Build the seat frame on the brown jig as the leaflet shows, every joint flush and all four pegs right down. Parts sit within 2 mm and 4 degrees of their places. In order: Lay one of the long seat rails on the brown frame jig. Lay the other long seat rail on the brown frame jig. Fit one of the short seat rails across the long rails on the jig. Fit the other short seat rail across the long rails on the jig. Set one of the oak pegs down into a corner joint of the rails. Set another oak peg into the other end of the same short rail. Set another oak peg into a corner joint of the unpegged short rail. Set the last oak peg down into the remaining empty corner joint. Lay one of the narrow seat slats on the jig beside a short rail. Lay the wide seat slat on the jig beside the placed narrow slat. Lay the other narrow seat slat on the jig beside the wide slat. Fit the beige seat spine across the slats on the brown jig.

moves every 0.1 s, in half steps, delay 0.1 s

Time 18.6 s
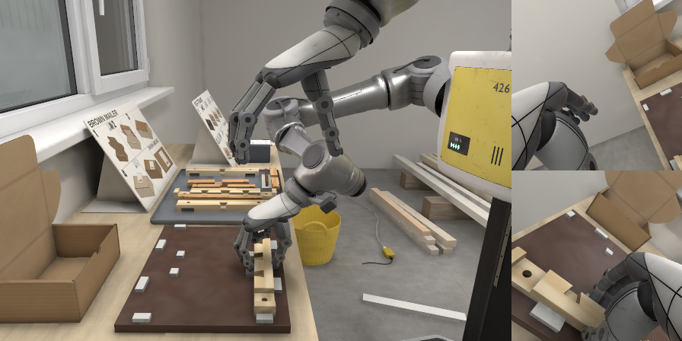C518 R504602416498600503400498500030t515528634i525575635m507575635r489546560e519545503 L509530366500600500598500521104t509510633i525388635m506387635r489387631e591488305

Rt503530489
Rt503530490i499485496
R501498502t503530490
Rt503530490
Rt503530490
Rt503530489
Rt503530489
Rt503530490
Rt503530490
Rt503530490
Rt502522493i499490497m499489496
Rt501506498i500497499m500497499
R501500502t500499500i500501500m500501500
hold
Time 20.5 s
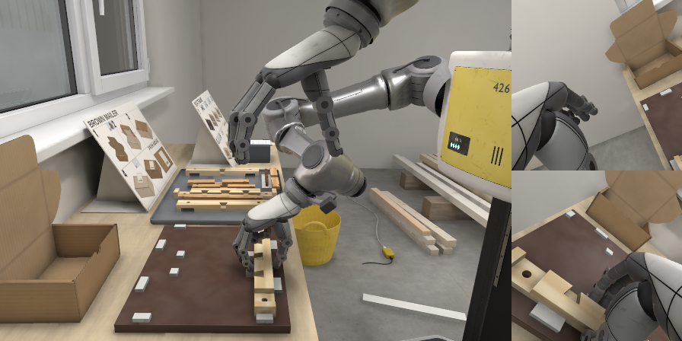C518 R504602416498600503400498500040t514523634i526579635m507580635r489546561e519545503 L509530366500600500598500521104t509510633i525388635m506387635r489387631e591488305

Rt499496500i500509500m500503500r501497507
Ri500506500m500499500r500499506
Ri500499500m500499500r500500504
R501496502i500495500r500500503
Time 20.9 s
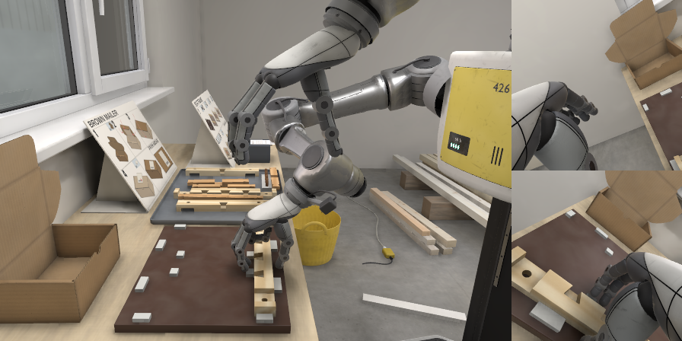C518 R504602416498600503400498500049t513519634i526587635m507582635r489544569e519545503 L509530366500600500598500521104t509510633i525388635m506387635r489387631e591488305

R501494502
R501490502
R502474503
R500458507500504500500
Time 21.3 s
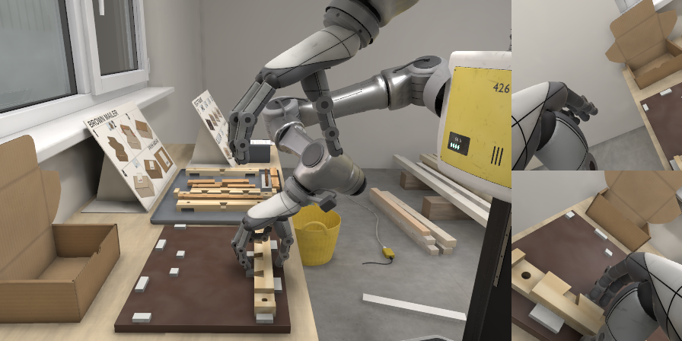C518 R504601416498600503400498500047t513519634i526583635m507582635r489543571e519545503 L509530366500600500598500521104t509510633i525388635m506387635r489387631e591488305

R495448524500514500500
R490446540500524500500t500502500i500499500m500498500e491456514
R486460551500532500500t501504500i500496500m500496500e488434517
R485478556500536500500t501504500e489430516
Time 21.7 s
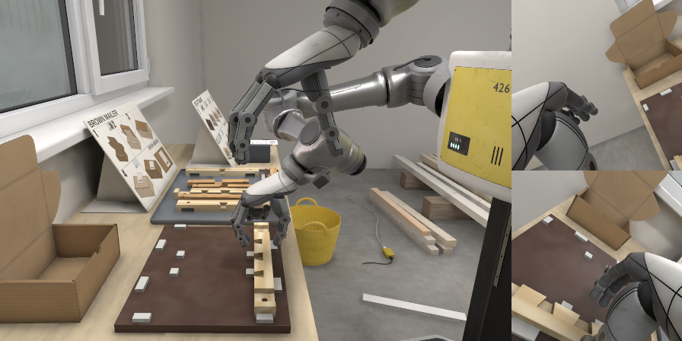C518 R502590423499600503401498516043t514521634i526581635m507580635r489543571e517535506 L509530366500600500598500521104t509510633i525388635m506387635r489387631e591488305

R483490560500538500500t500504499i500499500e493436520
R481494562500538500500t501512498i499495500m500494499r500501498e496440518
R481496562502538499500t500499500i500501500m501500500r500500501e498438517
R484498562500538497500t500504500i500497500m500497499r500500499e499438516 Le496504501
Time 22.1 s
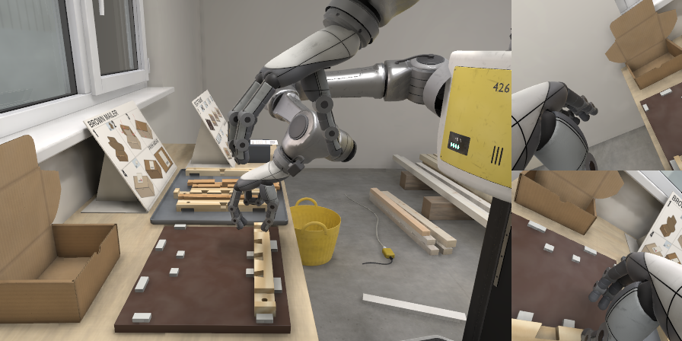C518 R498589434499600502408498540031t515529633i525577635m507575635r489544570e516525510 L509529366500600500598500521104t509510633i525388635m506387635r489387631e591488305

R483496563499538498500t499495501i500501500m500503500r500500501e502452523
R481494567500538500500e504476529
R482502569500536500500m500502501r500500501e506488528
R480500570500536500500e506472525
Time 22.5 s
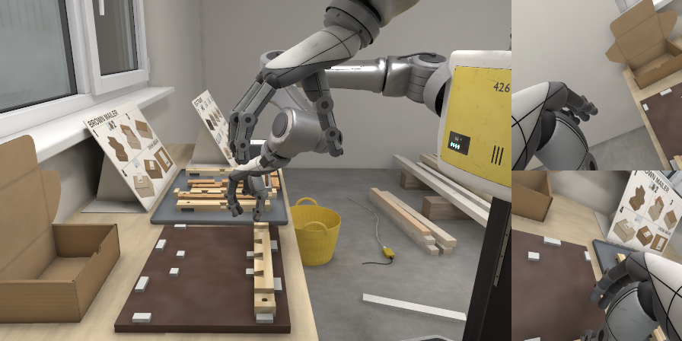C518 R494589450500600501425499566037t514524634i525578635m507578635r489544571e517514517 L509530366500600500598500521104t509510633i525388635m506387635r489387631e591488305

R480498573500538500500e508474527
R479496576500538500500
R477498580500536500500
R475498586500536500500
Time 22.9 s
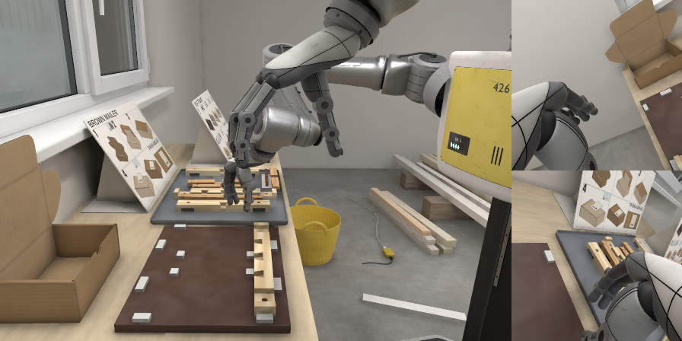C518 R489588463501600501444500583037t514524634i525578635m507578635r489544571e518511523 L509530366500600500598500521104t509510633i525388635m506387635r489387631e591488305

R474498592500536500500
R473498598501536502500e520494553
R471498602501534502500e521494552
R470498603500530500500e523496550
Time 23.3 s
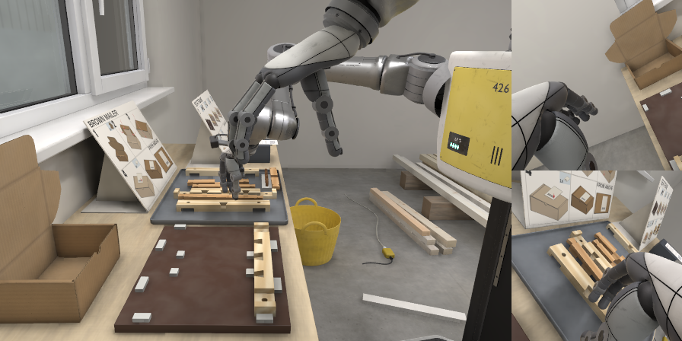C518 R483589484500600500468500595037t514524634i525578635m507578635r489544571e522510535 L509530366500600500598500521104t509510633i525388635m506387635r489387631e591488305

R470498603500526500500e525496549
R470498603501524502500e525500546
R471498602501520502500e525500544
R473502600501518502500e522500536
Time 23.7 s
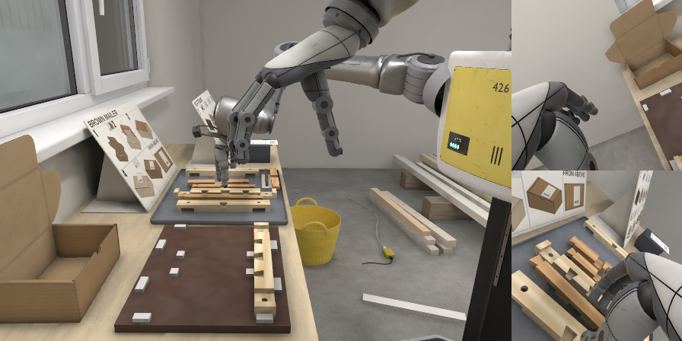C518 R476589506501600500487500599037t514524634i525578635m507578635r489544571e528509547 L509530366500600500598500521104t509510633i525388635m506387635r489387631e591488305

R476512591501516502500e518502527
R478522577501512502500e513510520
R485532554500508500500
R493538530
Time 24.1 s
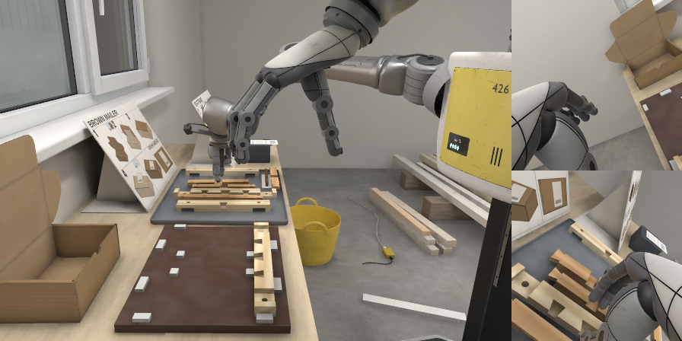C518 R470593525501600499498501600037t514524634i525578635m507578635r489544571e533510555 L509529366500600500598500521104t509510633i525388635m506387635r489387631e591488305

R500534513501502502500
R501522502
R502512499
hold
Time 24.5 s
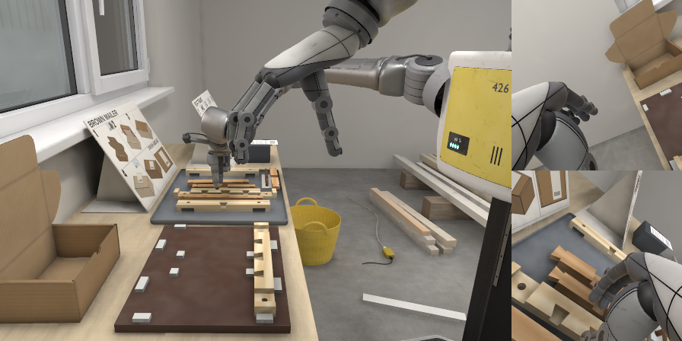C518 R470599527500600500499500600037t514524634i525578635m507578635r489544571e532514555 L509530366500600500598500521104t509510633i525388635m506387635r489387631e591488305

hold
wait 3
R503496498
hold
hold
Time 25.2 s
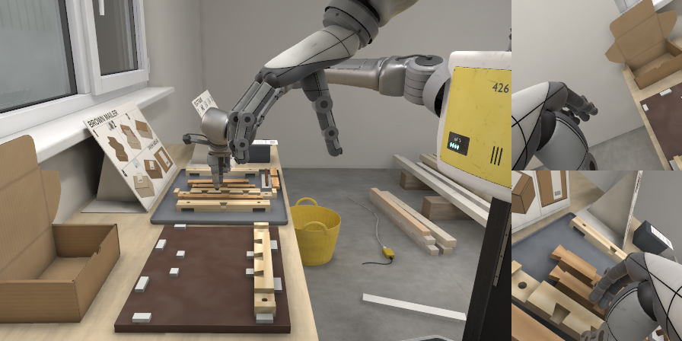C518 R470599527500600500499500600037t514524634i525578635m507578635r489544571e533514555 L509530366500600500598500521104t509510633i525388635m506387635r489387631e591488305

R502500499
R502514499
R503528498
R504528499
R503522500
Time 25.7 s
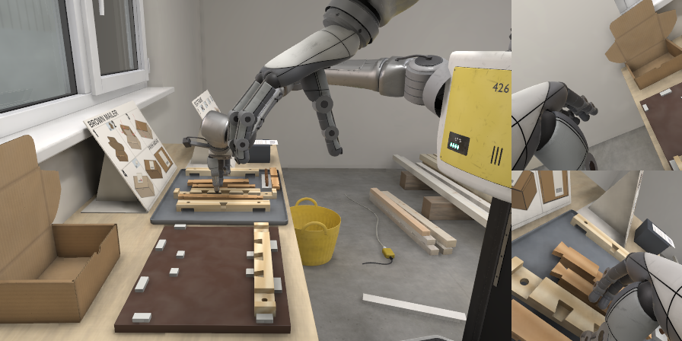C518 R470603527500600500499500600037t514524634i525578635m507578635r489544571e532516554 L509530366500600500598500521104t509510633i525388635m506387635r489387631e591488305

R502512499
R502502499
hold
Rt500501500m500498500
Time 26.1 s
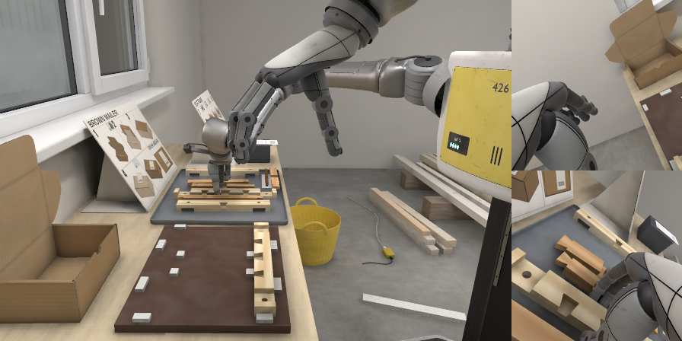C518 R470606527500600500499500600037t514524634i525578635m507578635r489544571e532517554 L509530366500600500598500521104t509510633i525388635m506387635r489387631e591488305

Rt501505501i500496501m500495500
Rm500495500
Rt500500499i500495500m500499500
Rt501507498m500496498
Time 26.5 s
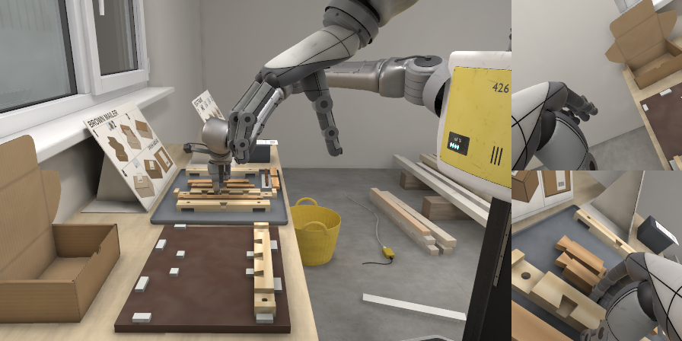C518 R470605527500600500499500600033t514525635i525575636m507575636r489544571e532517554 L509530366500600500598500521104t509510633i525388635m506387635r489387631e591488305

Rt502520495i499492498m500491497r500500498
Rt503531491i499487496m499486495r500500497
Rt503533489i498485495m499484494r500500497
Rt503532489i498484495r500500497
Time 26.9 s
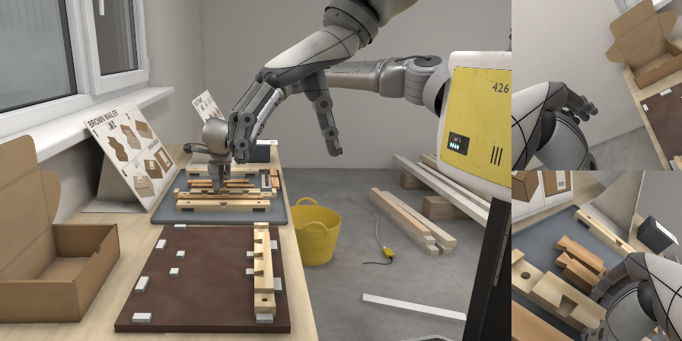C518 R470606527500600500499500600030t515528634i526574635m507574635r489544568e532517554 L509530366500600500598500521104t509510633i525388635m506387635r489387631e591488305

Rt503532489r500500497
Rt503532489r500500497
Rt503532489r500501497
Rt503532489r500501497
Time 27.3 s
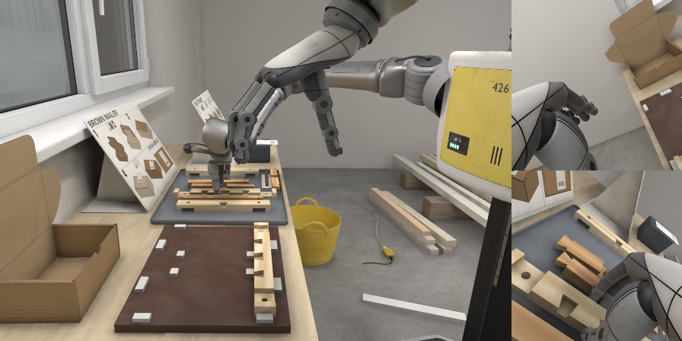C518 R470606527500600500499500600030t515528634i525574635m507574635r489544565e532517554 L509530366500600500598500521104t509510633i525388635m506387635r489387631e591488305

R503494500t503532489r500501497
R503480500t503532489r500501497
R502462499t503532489
R500438490500496500500t503532489r500501499
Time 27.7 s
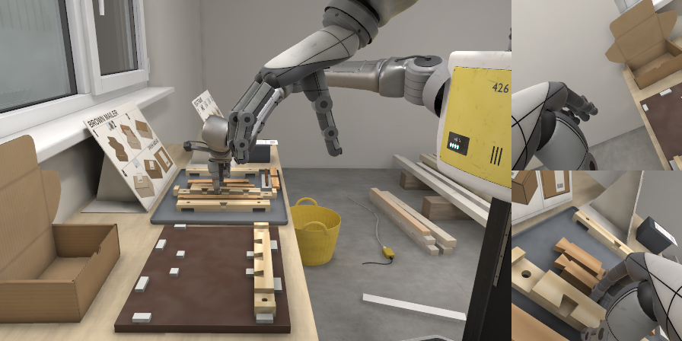C518 R470603527500600500499500600030t515528634i525574635m507574635r489545561e532517554 L509530366500600500598500521104t509510633i525388635m506387635r489387631e591488305

R499424476500490500500t503532489e498464494
R494436449500480500500t503532489e489466478
R489456423502470499500t503532489
R487478410502464499500t503532489
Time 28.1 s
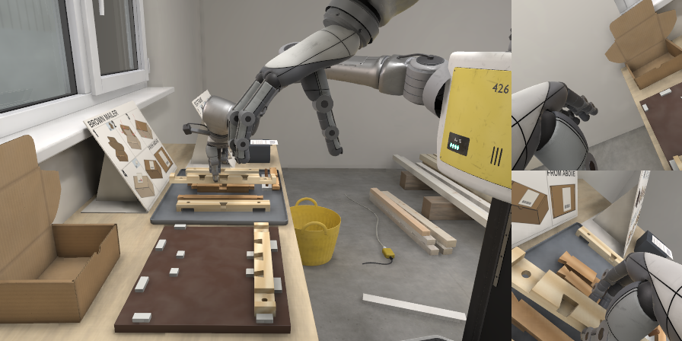C518 R469589516500600500485500599030t515528634i525574635m507574635r489546560e531509551 L509530366500600500598500521104t509510633i525388635m506387635r489387631e591488305

R487492410500464500500t503532489
R488498411500464500500t503532489
R488496411500464500500t503532489
R488496411500464500500t503532489e474502449
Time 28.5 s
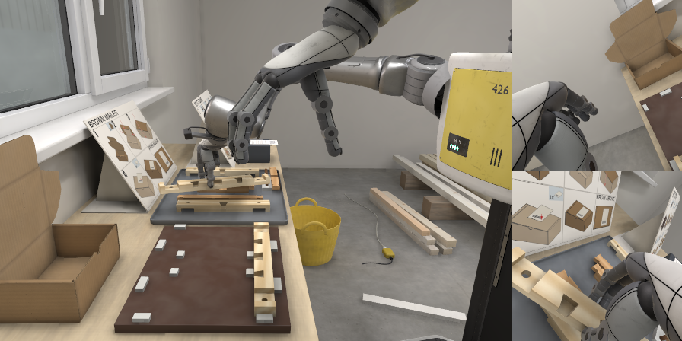C518 R465588497500600501459499591030t515528634i525574635m507574635r489546560e525510542 L509530366500600500598500521104t509510633i525388635m506387635r489387631e591488305

R487498410498464501500t503532489
R487498410498464501500t503532489
R488498411500464500500t503532489
R488498411500462500500t503532489e481506449
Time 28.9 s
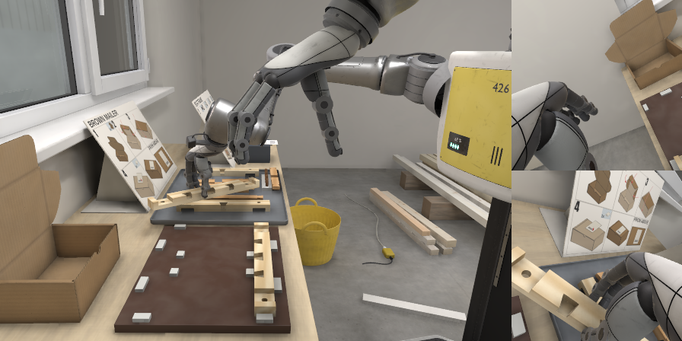C518 R462588477501600502436499577030t515528634i525574635m507574635r489546560e521511532 L509530366500600500598500521104t509510633i525388635m506387635r489387631e591488305

R488498411498462501500t503532489e483504448
R489498413498464501500t502532489e485506451
R488496411498464501500t502532489e486508448
R487496412498464501500t502532489e487508447
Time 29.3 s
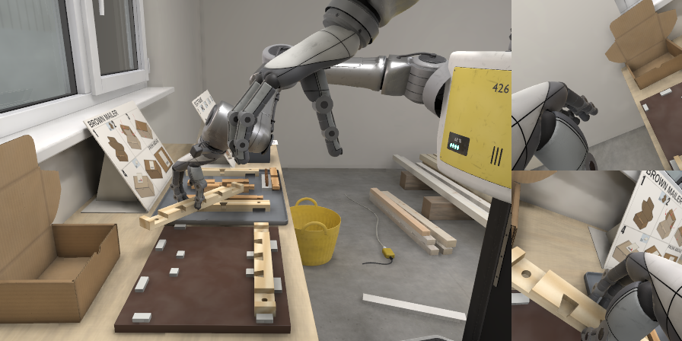C518 R460588460500600502419499559030t515528634i525574635m507574635r489546560e518511524 L509530366500600500598500521104t509510633i525388635m506387635r489387631e591488305

R487498412498464501500t502532489e489510446
R487498412498464501500t502532489e491510444
R487496412498464501500t502532489e492508443
R488496414498464501500t502532489
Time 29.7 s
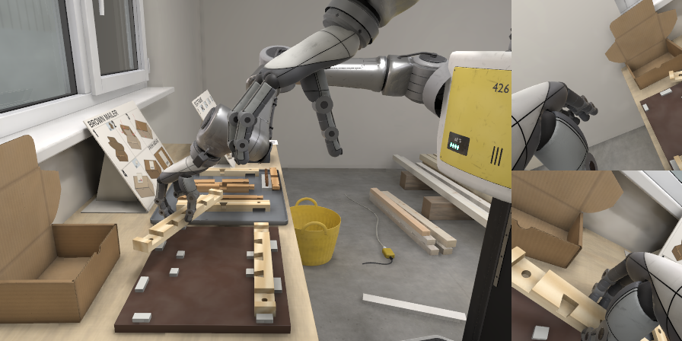C518 R456588438500600502405500531030t515528634i525574635m507574635r489546560e515512509 L509530366500600500598500521104t509510633i525388635m506387635r489387631e591488305

R488500414498464501500t502532489
R488506421498466501500t502532489
R490512430498470501500t502532489
R493524450498478501500t502532489
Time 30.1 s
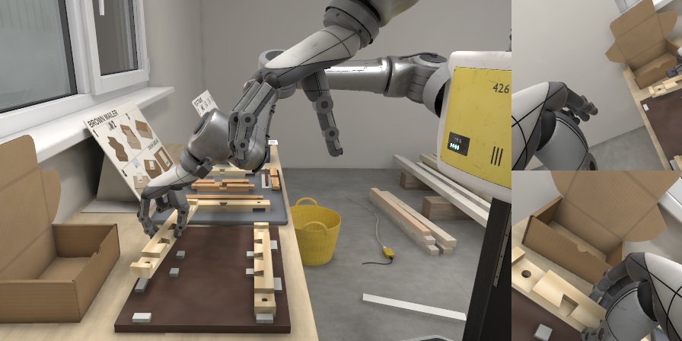C518 R453590420500600502400500507030t515528634i525574635m507574635r489546560e515516498 L509530366500600500598500521104t509510633i525388635m506387635r489387631e591488305

R496532468498488501500t502532489e500528467
R498532487498494501500t502532489e502522479
R500522500t502532489
R501510504t502532489
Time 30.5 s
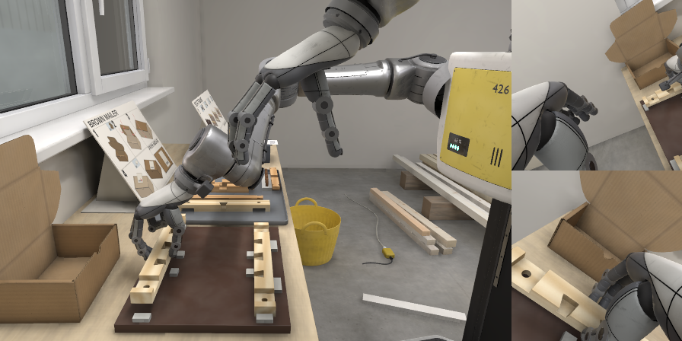C518 R452596416500600502400500500030t515528634i525574635m507574635r489546560e515520494 L509529366500600500598500521104t509510633i525388635m506387635r489387631e591487305

Rt502532489
R501498502t502532489
Rt502532489
Rt502532489
Rt502532489
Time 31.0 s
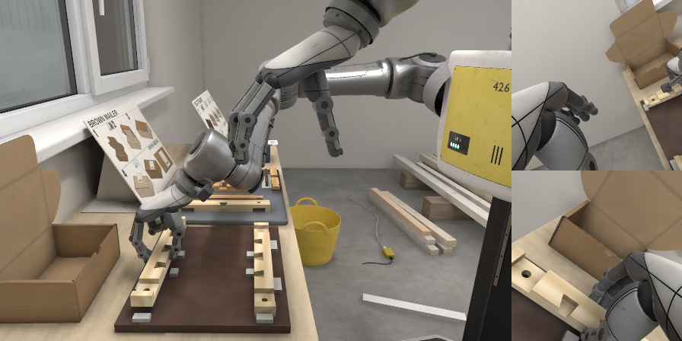C518 R452597416499600502400499500030t515528634i525574635m507574635r489546560e515521494 L509530366500600500598500521104t509510633i525388635m506387635r489387631e591488305

R501498504t502532489
R502498506t502532489
Rt502532489
Rt502532489
Rt502532489
Rt502532489
R501498502t502532489
R501504502502500499500t502532489
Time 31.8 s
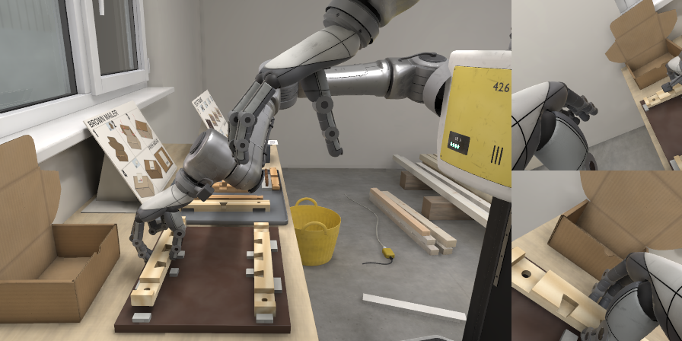C518 R452598416499600502400499501030t515528634i525574635m507574635r489546560e515521494 L509530366500600500598500521104t509510633i525388635m506387635r489387631e591488305

R502508503504500499500t502532489
R504508502t501532489
R503506500t501532489
R503504500t501532489
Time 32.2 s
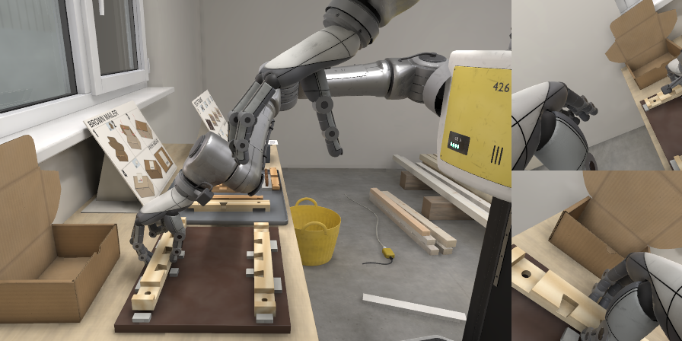C518 R453599416500600504400500501030t515528634i525574635m507574635r489546560e515522493 L509530366500600500598500521104t509510633i525388635m506387635r489387631e591488305

R501502502t501532489
R502502503t501532489
Rt501532489
R501500504t501532489
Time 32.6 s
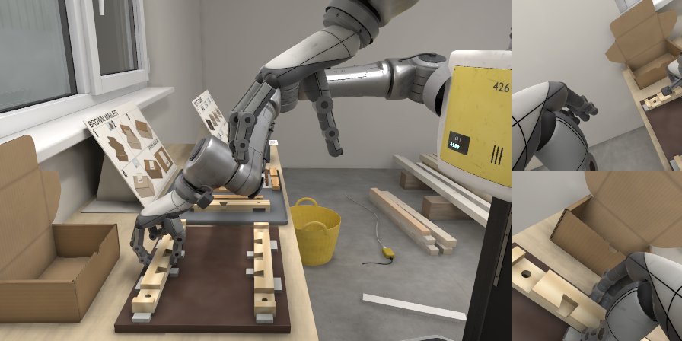C518 R453601416500600504400500501030t515528634i525574635m507574635r489546560e515523493 L509530366500600500598500521104t509510633i525388635m506387635r489387631e591488305

R500500503t501532489
Rt501532489
R503500500t501532489
R503502500t501532489
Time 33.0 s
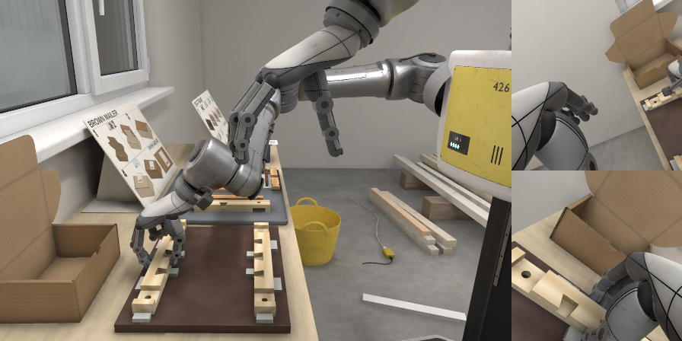C518 R452601416500600504400500501030t515528634i525574635m507574635r489546560e515523493 L509530366500600500598500521104t509510633i525388635m506387635r489387631e591488305

R501504502t501532489
R502504503t501532489
R502502503t501532489
Rt501532489
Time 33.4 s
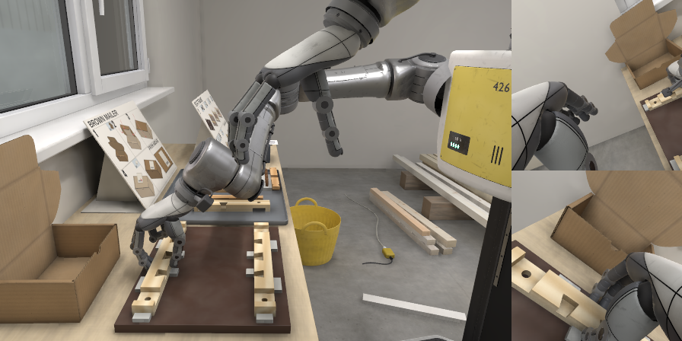C518 R452602416500600504400500501030t515528634i525574635m507574635r489546560e515523492 L509530366500600500598500521104t509510633i525388635m506387635r489387631e591488305

Rt501532489
Rt501532489
Rt501532489
R501498502t501532489
Rt501532489
Rt501532489m500485495
Rt501532489
Rt500520495i499491498m500491497
R502500503t500503499i500498499m499498499
Rt500499500i500501500m499500500
Rm499500500
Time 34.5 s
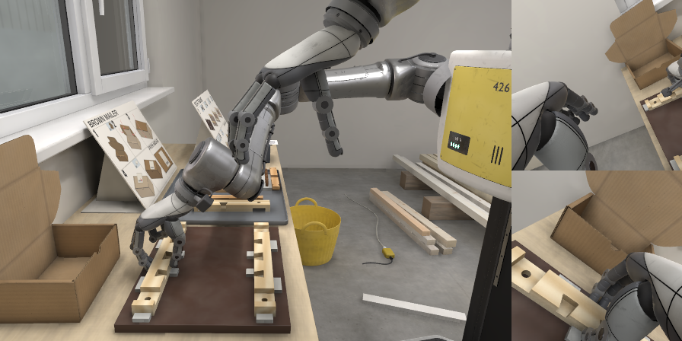C518 R452602416500600504400500501032t515527634i526575635m507575636r489546560e515524492 L509530366500600500598500521104t509510633i525388635m506387635r489387631e591488305

Rt500499500m500500499
Rt500499500i500501500m500501499
Rt499496500i500504500m500504500
Rt499491500i500508500m500508500r500498504
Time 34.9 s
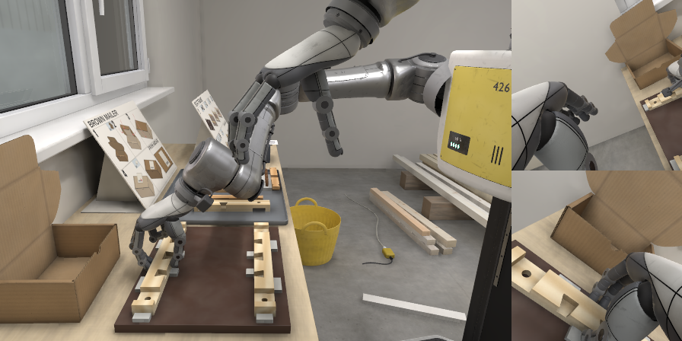C518 R452602416500600504400500501034t515526634i526577635m507577635r489546560e515524492 L509530366500600500598500521104t509510633i525388635m506387635r489387631e591488305

Rt498490500i500506500m500506500r500497507
Rt499491500i500502500m500502500r500498507
Rt500498500r500500506
Rt500502500r500500504
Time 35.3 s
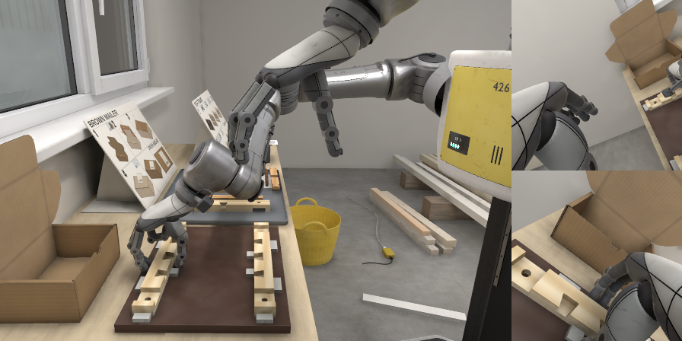C518 R452602416500600504400500501050t513516634i526583636m507583635r489543569e515524493 L509530366500600500598500521104t509510633i525388635m506387635r489387631e591488305

Rt501503500
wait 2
R502494503t500501500
R502486503
R501470502
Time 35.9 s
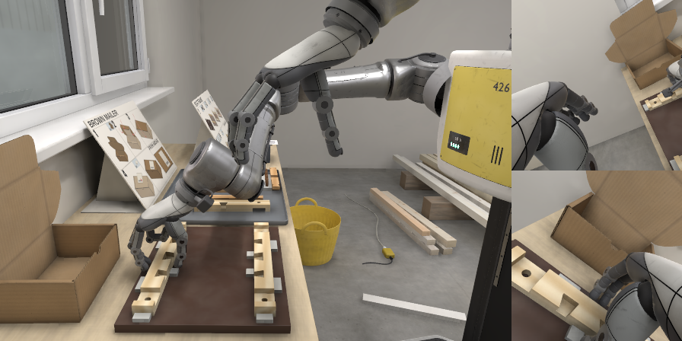C518 R453602416500600504400500501047t513519634i526582636m507582635r489543571e515523493 L509530366500600500598500521104t509510633i525388635m506387635r489387631e591488305

R504454509499496498500
R510442527499488498500
R513444548498478501500t500502500i500497500m500497500
R516462561498470501500i500499500m500499500e504466585
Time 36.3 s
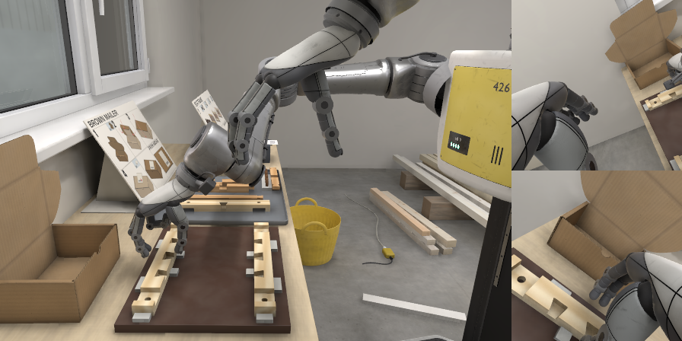C518 R453593419500600503400500496047t513519634i526582636m507582635r489543571e515518498 L509530365500600500598500521104t509510633i525388635m506387635r489387631e591488305

R518482567499466498500t501510499i499495500m500495499r500500499e509474588
R516494568500464497500t500501500i500497500m500498500r500500501e513486588
R515500569500462497500t500502500m500498500e516494581
R513500570499464498500t500498501r500500501e520488580
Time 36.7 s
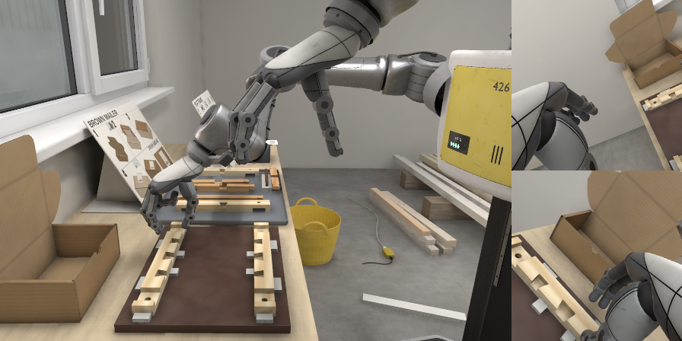C518 R457588432499600503404499473036t514525634i525578636m507578635r489543571e517512517 L509530366500600500598500521104t509510633i525388635m506387635r489387631e591488305

R515500569499464498500
R515498569499464498500
R516500568499464498500
R519500568499464498500
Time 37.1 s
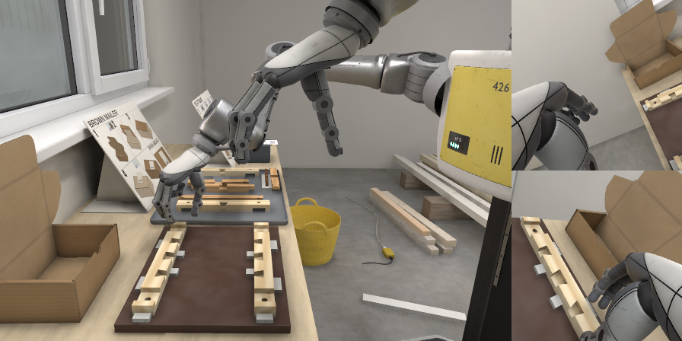C518 R460588448498600502417500445038t514523635i526578636m507578635r489543572e523508537 L509530366500600500598500521104t509510633i525388635m506387635r489387631e591488305

R520500570499464498500
R523498570499464498500e528462544
R529498571499464498500e527452532
R531498572500464497500e525448524
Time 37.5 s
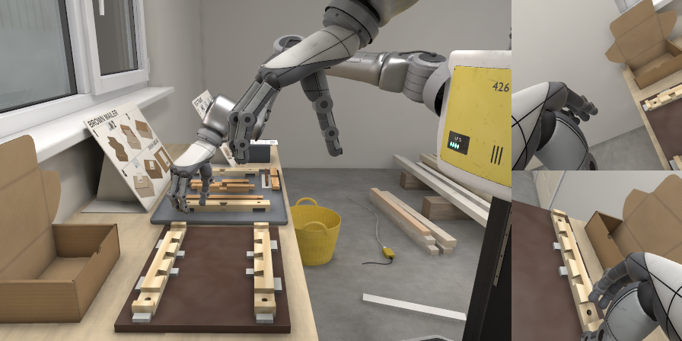C518 R464588462498600501435499424038t514523635i526578636m507578635r489543572e530501548 L509529366500600500598500521104t509510633i525388635m506387635r489387631e591488305

R533500573500464497500e525464526
R534498572500464497500
R537500570500464497500
R539500568500464497500
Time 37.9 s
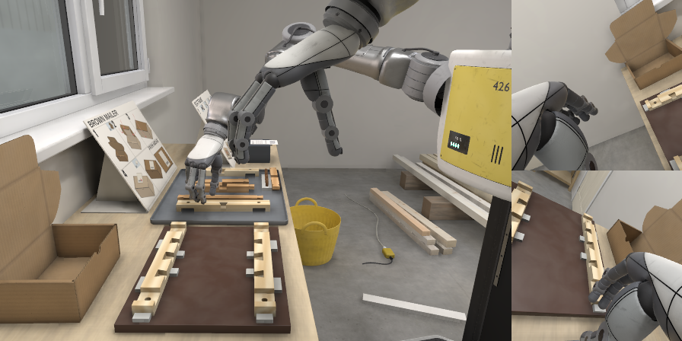C518 R470588476498600500454500411038t514523635i526578636m507578635r489543572e535496554 L509530366500600500598500521104t509510633i525388635m506387635r489387631e591487305

R539500571500464497500
R537500572500462497500
R533504568500464497500
R530514560499468496500
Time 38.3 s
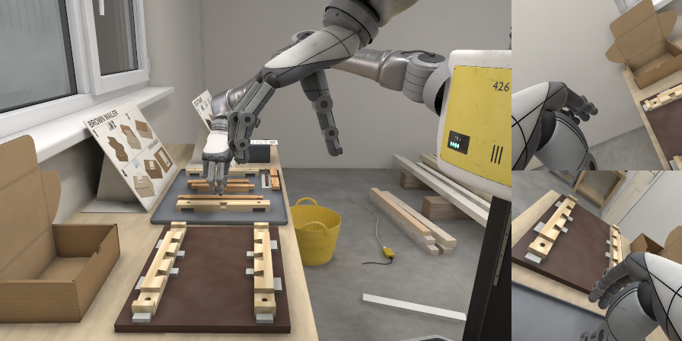C518 R477589491498600500480500402038t514523635i526578636m507578635r489543572e543501566 L509530366500600500598500521104t509510633i525388635m506387635r489387631e591488305

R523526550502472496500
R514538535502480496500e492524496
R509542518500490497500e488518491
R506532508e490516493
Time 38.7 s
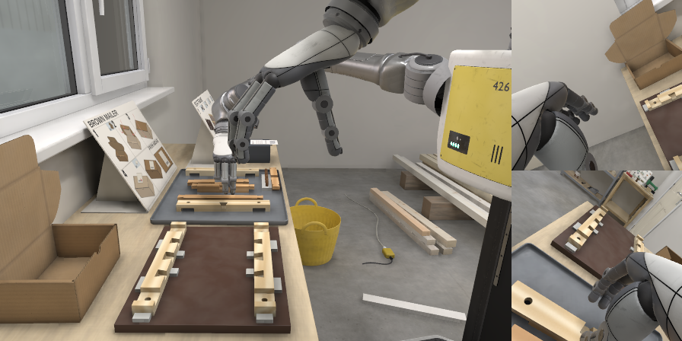C518 R482595502500600500501500400038t514523635i526578636m507578635r489543572e545507569 L509530366500600500598500521104t509510633i525388635m506387635r489387631e591488305

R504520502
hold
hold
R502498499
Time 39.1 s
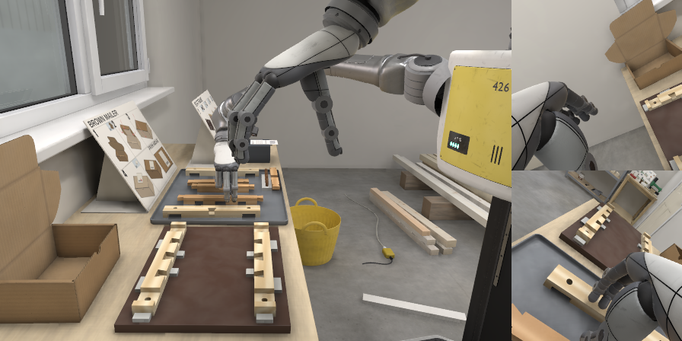C518 R483599503500600500501500400038t514523635i526578636m507578635r489543572e545508568 L509530366500600500598500521104t509510633i525388635m506387635r489387631e591488305

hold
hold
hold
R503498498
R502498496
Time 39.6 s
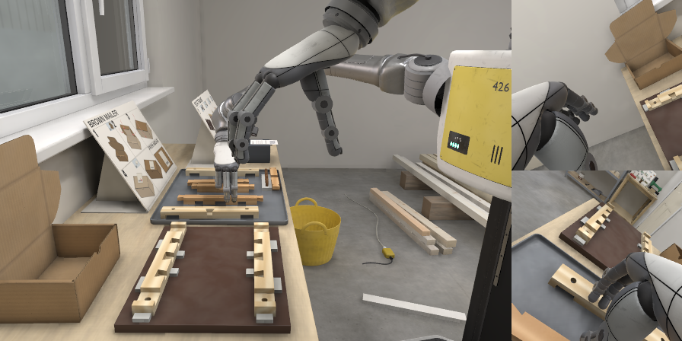C518 R483599503500600500501500400038t514523635i526578636m507578635r489543572e545508568 L509530366500600500598500521104t509510633i525388635m506387635r489387631e591488305

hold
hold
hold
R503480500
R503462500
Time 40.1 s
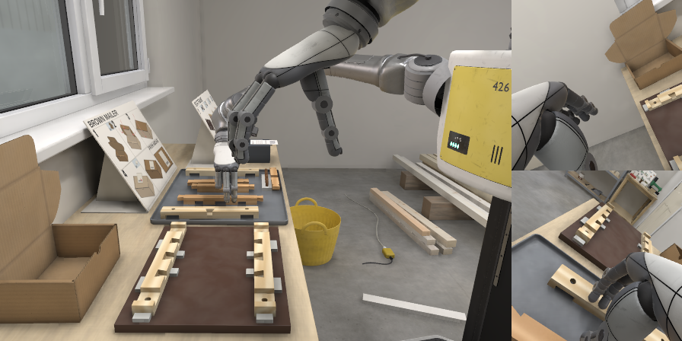C518 R483599503500600500501500400038t514523635i526578636m507578635r489543572e545507568 L509530366500600500598500521104t509510633i525388635m506387635r489387631e591488305

R502446499
R502440499t500499500i500501500m500501500
R502444499
R502454499500498500500
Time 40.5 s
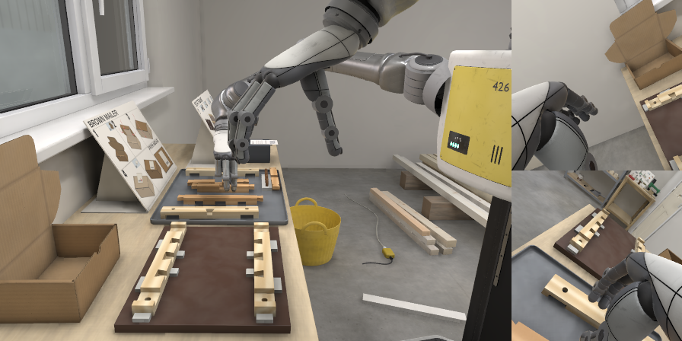C518 R483588503500600500501500400039t514523635i526578636m507578635r489543572e548503570 L509530366500600500598500521104t509510633i525388635m506387635r489387631e591488305

R503474500
R503490500
hold
hold
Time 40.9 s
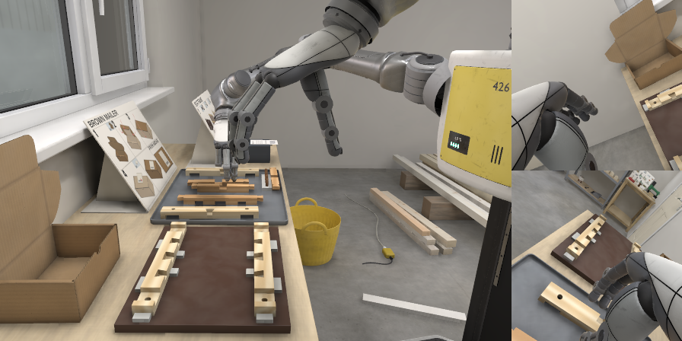C518 R483583503500600500502500400040t514523635i526579636m507579635r489543572e548502570 L509530366500600500598500521104t509510633i525388635m506387635r489387631e591488305

R502500499
R496504491
R482514473503498500500e472526479
R471526454e461554472
